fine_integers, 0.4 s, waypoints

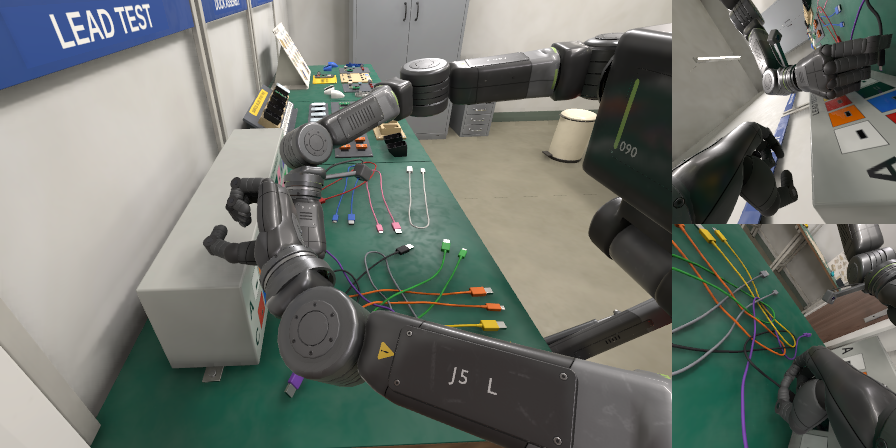R 615 15 15, 20 1 -98, -12 99 -1, 0, tips 18 41 108, 19 52 109, 7 46 62, -11 44 55, -22 43 50. L 702 103 202, 90 -42 -6, 39 87 -32, 9, tips 18 -30 107, 18 -64 108, 6 -44 74, -10 -41 66, -21 -39 59. Base. Camera 569 463 431, -2 -83 -56, -100 4 -2
61456,1517,1511,-1858,29359,22,0,1772,4119,10823,1882,5242,10919,655,4556,6179,-1057,4368,5527,-2247,4257,5041,70175,10264,20207,943,16578,-5839,948,1769,-2955,10653,1762,-6435,10773,597,-4370,7399,-962,-4051,6569,-2147,-3888,5916,0,0,0

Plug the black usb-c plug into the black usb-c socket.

60592,1623,1019,-2167,30379,117,131,1985,5891,9593,2288,3539,9683,655,4559,6198,-992,4289,5514,-2181,4201,5027,70201,10275,20129,891,16571,-5790,926,1771,-3018,10611,1753,-6346,10716,567,-4400,7425,-965,-4065,6523,-2126,-3881,5911,26,15,6
